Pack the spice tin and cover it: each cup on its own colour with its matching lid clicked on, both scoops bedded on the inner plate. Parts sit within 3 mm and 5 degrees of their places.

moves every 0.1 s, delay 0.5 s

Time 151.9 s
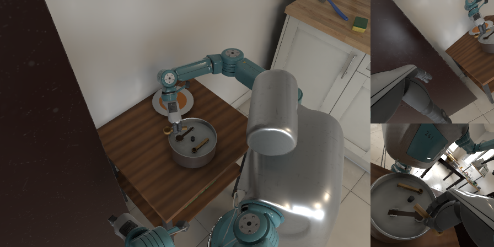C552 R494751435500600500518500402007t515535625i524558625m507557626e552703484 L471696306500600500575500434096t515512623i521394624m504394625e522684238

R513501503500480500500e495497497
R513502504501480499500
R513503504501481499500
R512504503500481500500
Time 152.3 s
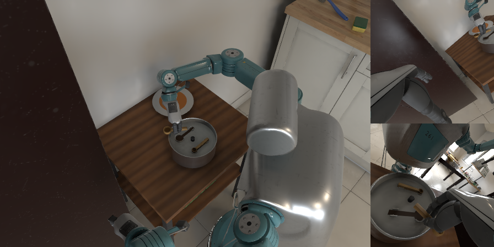C552 R495751435500600500523500403007t516536624i523559626m507558626e552703483 L471696306500600500575500434096t515512623i521394624m504394625e522684238

R510506503500480500500
R508508502500481500500
R505506501500489500500
hold
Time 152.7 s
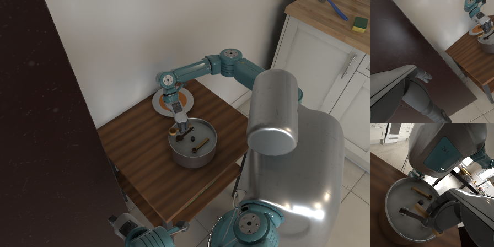C552 R500751436500600500547500412007t516536624i523559626m507558626e550702482 L471696306500600500575500434096t515512623i521394624m504394625e522684238

hold
hold
hold
R500504501499497498500
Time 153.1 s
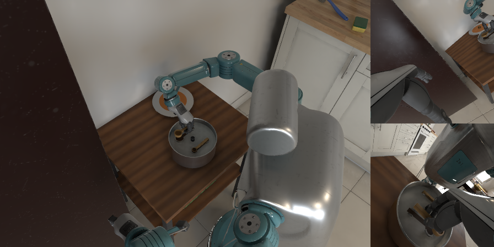C552 R504754437500600500569500427007t516536624i523559626m507558626e548704481 L471696306500600500575500434096t515512623i521394624m504394625e522684238

R500507501497495496500
R500508501498496497500
R500508501
R500507500t500510497i500494498
R500505500
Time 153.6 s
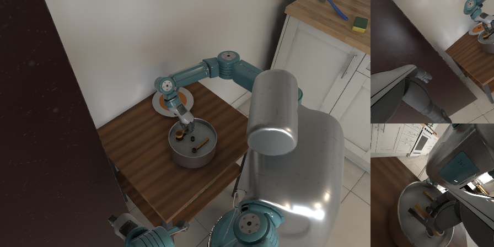C552 R504755438501600500571499429007t516536624i523559626m507558626e548704480 L471696306500600500575500434096t515512623i521394624m504394625e522684238

R500504500
R500504500
R500504500
R500504500
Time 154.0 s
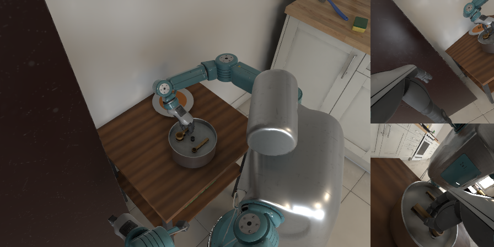C552 R505758438503600498573496432007t516536624i524559626m507558626e547706479 L471696306500600500575500434096t515512623i521394624m504394625e522684238

R500504500
R500505500
R500505500
hold
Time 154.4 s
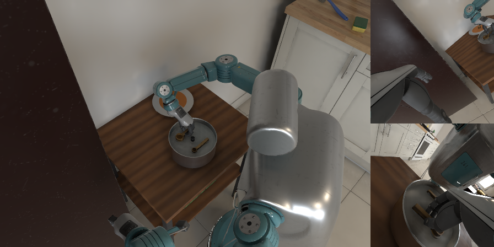C552 R505760438503600498573496432007t515535624i525558625m507558626e547707479 L471696306500600500575500434096t515512623i521394624m504394625e522684238

hold
R500498501e500496501
R500494501e500494501
R500490500e500494501
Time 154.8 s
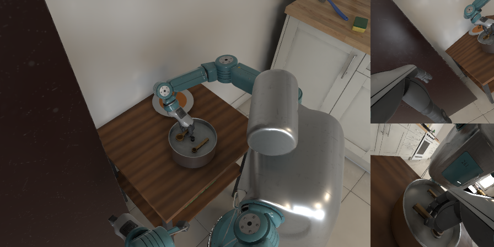C552 R505761438503600498573496432007t515535624i525558625m507557626e547708479 L471696306500600500575500434096t515512623i521394624m504394625e522684238

R501489499e500495501
R500493500
hold
hold
hold
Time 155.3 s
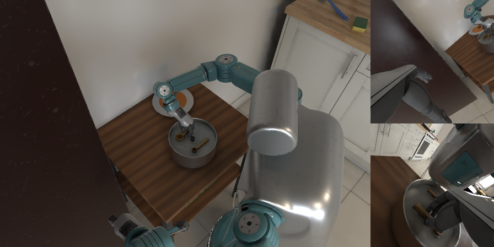C552 R505759438503600498573496432007t515535624i525558625m507558626e547706479 L471696306500600500575500434096t515512623i521394624m504394625e522684238

R501503500497502502500
R501506500495505504500
R501506500496504503500
R500505500
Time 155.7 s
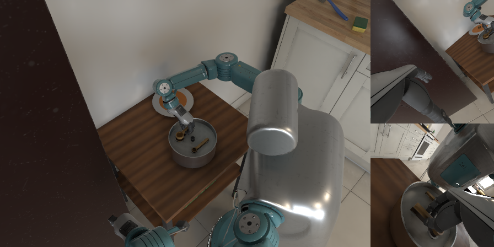C552 R505757438503600498573496432007t515535624i525558625m507558626e547705479 L471696306500600500575500434096t515512623i521394624m504394625e522684238

R500504500
R500504500
R500505500
R500506500
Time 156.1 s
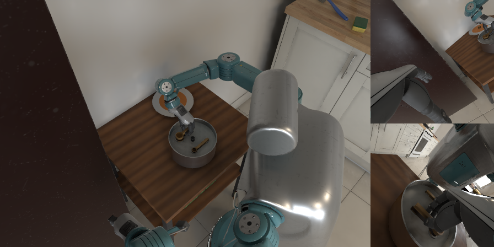C552 R505758438500600493570495429007t515535624i525558625m507558626e550707481 L471696307500600500575500434096t515512623i521394624m504394625e522684238

hold
hold
R500501500t501505499i499497500m500497499
R500499500t501500500i500500501m500499500
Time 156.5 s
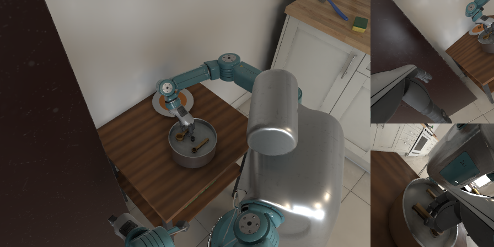C552 R505760438499600493570495429007t515535624i525558625m507558626e550707481 L471696306500600500575500434096t515512623i521394624m504394625e522684238

Rt500499500i500501500m500501500
Rt500499500i500502499m500502500
R501499500t500498499i500502499m500503499
R501497500t500498500i500503500m500503500
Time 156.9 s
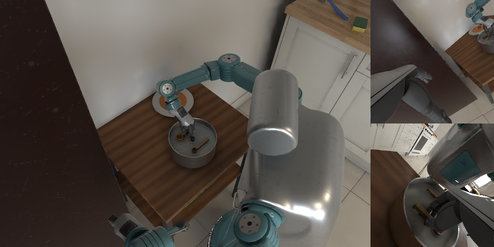C552 R505761438499600493570496429008t515535624i525558626m507558626e550708481 L471696306500600500575500434096t515512623i521394624m504394625e522684238

R500492500t500492500i500508500m500509500
R499487501500501500500t500490500i500511500m500511500
R498482506500506500500
R497480512500513500500t500495500i499505500
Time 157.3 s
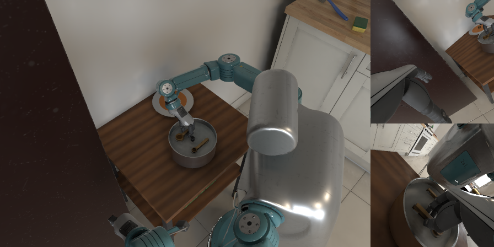C552 R505760438499600493570495429011t515533625i525560625m507560626e550708481 L471696306500600500575500434096t515512623i521394624m504394625e522684238

R496484519500517499500
R494491524500519499500e514492510
R493496526500520499500
R493498526501520499500
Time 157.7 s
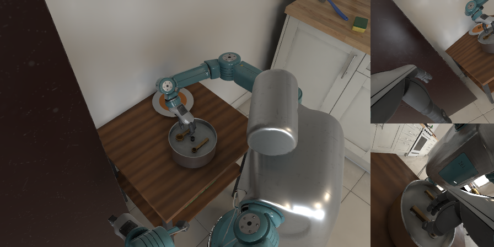C552 R505756438499600493569495428029t515525624i525569625m507570626e550706481 L471696306500600500575500434096t515512623i521394624m504394625e522684238

R493500527501520499500
R493501527501520500500
R493503526501520500500
R493503526501520499500
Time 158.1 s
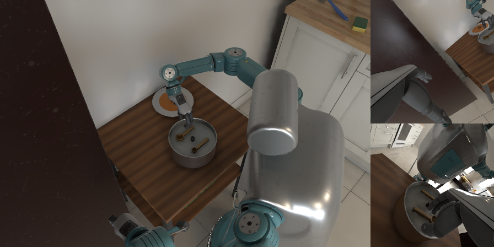C552 R502751447499600493548495413035t515522624i524572625m507572626e555703485 L471696306500600500575500434096t515512623i521394624m504394625e522684238

R493504526500520499500
R494504526500519500500
R494505527501519500500e510497505
R493505526501520499500
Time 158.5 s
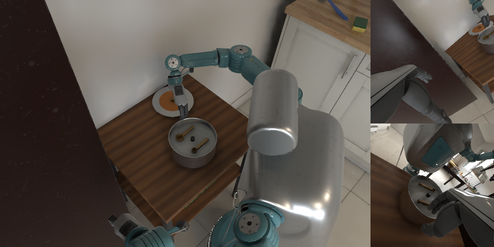C552 R499751459498600495517496402035t515522624i524572625m507572626e562702489 L471696306500600500575500434096t515512623i521394624m504394625e522684238

R493505526501520499500
R493505526501520499500
R493506526501520500500
R493507526501520500500
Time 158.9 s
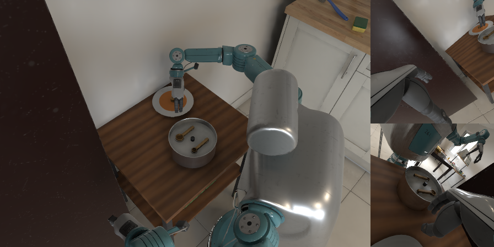C552 R497752469498600496491496400035t515522624i524572625m507572626e565703490 L471696306500600500575500434096t515512623i521394624m504394625e522684238

R494508525501520499500
R494509524501520499500
R494512524501520500500
R494514523501520500500
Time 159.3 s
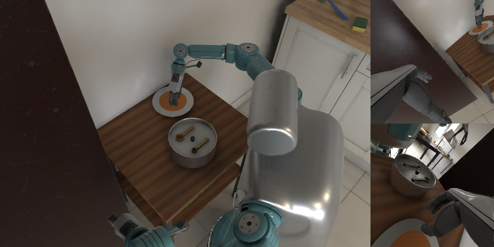C552 R493755482498600498459497409035t515522624i524572625m507572626e569703492 L471696306500600500575500434096t515512623i521394624m504394625e522684238

R495517519501519500500e504501501
R496518513501517500500
R498512507500511500500
hold
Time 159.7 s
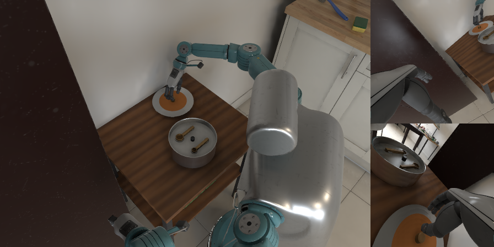C552 R491759492499600499434499425035t515522624i524572625m507572626e571704492 L471696306500600500575500434096t515512623i521394624m504394625e522684238

hold
hold
R500500500
hold
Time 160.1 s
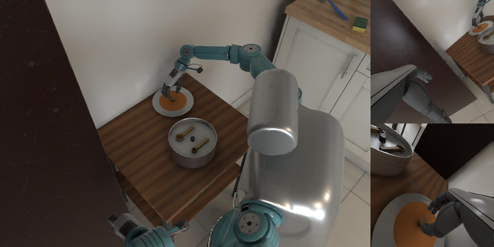C552 R489765498500600500419500441035t515522624i524572625m507572626e573704492 L471696306500600500575500434096t515512623i521394624m504394625e522684238

R499505500t500505500i500495500m500494500
R499514500501500499500
R499520500t500505500i500495500m500494500
R499520500t500504500i500495500m500494500
R499513501t500504500i500495500m500494500
R500507500t500504500i500495500m500494500
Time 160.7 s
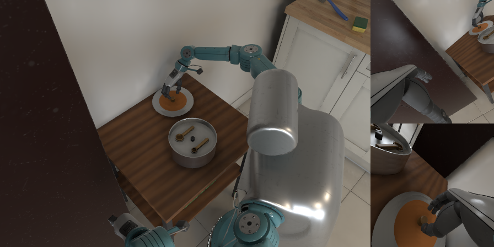C552 R489766499499600500418499443035t515522624i524572625m507572626e573705492 L471696306500600500575500434096t515512623i521394624m504394625e522684238

Rt500499500i500495500m500499499
Rt500504499i500498500m499497499
Rt501513496i499496498m499494497
Rt502521493i499493497m499490496
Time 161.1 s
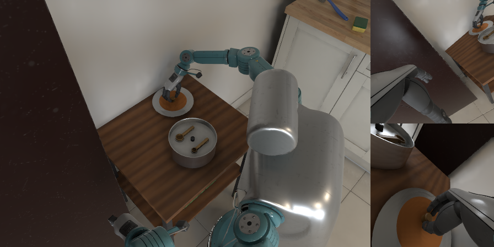C552 R489773499500600500418501443021t515528624i524565625m507563626e571708491 L471696306500600500575500434096t515512623i521394624m504394625e522684238

Rt501516496i499494498m500493497
Rt501515496i499493498m500492497
hold
hold
R500494500
